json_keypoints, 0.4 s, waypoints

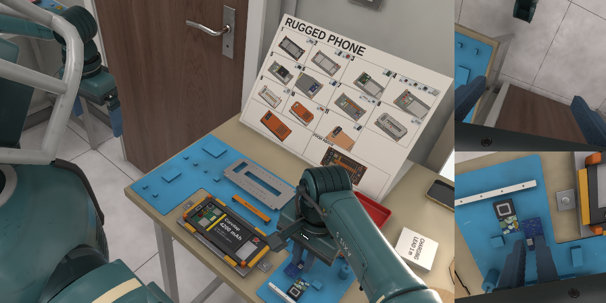R 402 -257 867, 0 0 -100, -1 100 0, 14. L 305 231 982, 0 1 -100, -18 98 1, 110. Base. Camera 15 -400 1495, 55 49 -68, 68 -73 3
{"right": {"points": [402.0, -257.1, 987.4, 402.5, -274.3, 867.5, 402.1, -240.5, 867.4]}, "left": {"points": [304.9, 230.3, 1102.2, 293.2, 295.3, 982.8, 316.9, 167.5, 981.6]}, "base": [0.0, 0.0, 0.000]}

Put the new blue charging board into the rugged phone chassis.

{"right": {"points": [402.2, -256.9, 983.4, 402.4, -274.3, 863.5, 402.2, -240.5, 863.3]}, "left": {"points": [304.8, 230.5, 1102.3, 293.1, 295.4, 982.8, 316.8, 167.6, 981.7]}, "base": [0.3, 0.5, 0.000]}
